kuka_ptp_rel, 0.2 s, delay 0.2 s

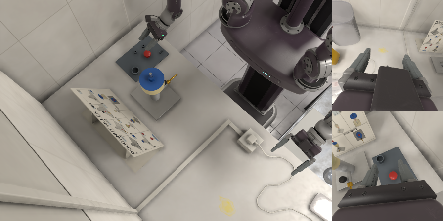R joints 70 38 73 68 124 48 2, 315 -491 150, 72 -19 -66, -27 -96 -1, 56. L joints 60 4 56 121 -66 -59 -1, 347 334 351, 84 -10 -53, -12 -99 0, 94. Torso joints 869. Base. Camera 758 218 1506, -19 -26 -95, -73 69 -4

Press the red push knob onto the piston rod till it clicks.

R: PTP_REL {A1 0.14, A2 6.59, A3 -1.80, A4 -4.73, A5 -0.57, A6 0.36, A7 -0.16}
